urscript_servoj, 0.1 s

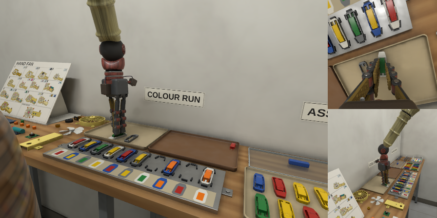R joints -16 37 30 82 -6 34 -141, 614 149 40, -2 -7 -100, 29 95 -8, 14. Torso joints 288. Base. Camera 85 -257 267, 90 38 -22, 40 -92 4
servoj([-0.2779, 0.6402, 0.5176, 1.4295, -0.1134, 0.5928, -2.4685])
rq_move(228)
set_torso([0.288])
set_base([0.000, 0.000, 0.0000])

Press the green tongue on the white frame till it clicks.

rq_move(242)
